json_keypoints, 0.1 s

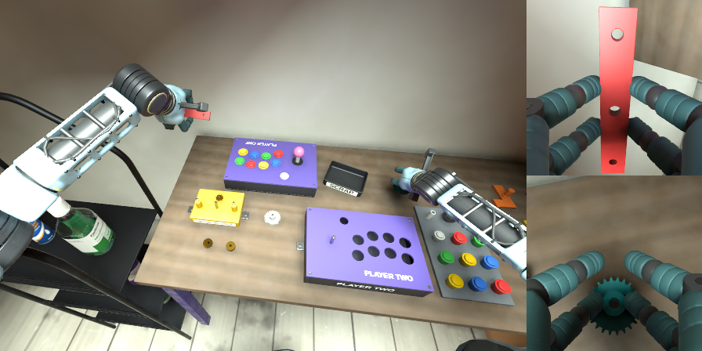R 557 -512 80, 63 -34 -70, -47 -88 0, 13, tips 19 -15 131, 19 15 131, -19 15 131, -19 -16 131. L 696 133 283, 70 -9 -71, -69 20 -70, 16, tips 19 17 130, 19 -15 131, -19 -16 130, -19 16 131. Base. Head -7 50. Camera 130 -11 681, 63 -8 -77, -12 -99 0
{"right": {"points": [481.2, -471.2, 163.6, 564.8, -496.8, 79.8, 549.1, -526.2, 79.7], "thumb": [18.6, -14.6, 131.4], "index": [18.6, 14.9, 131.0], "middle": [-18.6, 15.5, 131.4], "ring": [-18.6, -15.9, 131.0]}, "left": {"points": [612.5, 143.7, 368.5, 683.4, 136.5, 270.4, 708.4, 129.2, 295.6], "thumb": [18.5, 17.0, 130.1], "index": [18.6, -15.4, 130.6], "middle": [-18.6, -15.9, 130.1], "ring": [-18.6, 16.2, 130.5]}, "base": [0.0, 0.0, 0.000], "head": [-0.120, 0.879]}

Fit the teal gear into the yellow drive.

{"right": {"points": [481.1, -471.2, 163.7, 564.8, -496.7, 79.9, 549.0, -526.2, 79.8], "index": [18.6, 15.3, 131.1], "middle": [-18.6, 11.4, 129.7], "ring": [-18.6, -11.4, 129.5]}, "left": {"points": [612.4, 143.8, 368.7, 688.4, 135.0, 275.6, 703.2, 130.7, 290.6], "thumb": [18.6, 4.5, 125.2], "index": [18.6, 6.0, 121.3], "middle": [-18.6, 7.0, 118.3], "ring": [-18.6, -7.2, 119.1]}, "base": [0.0, -0.2, 0.000]}
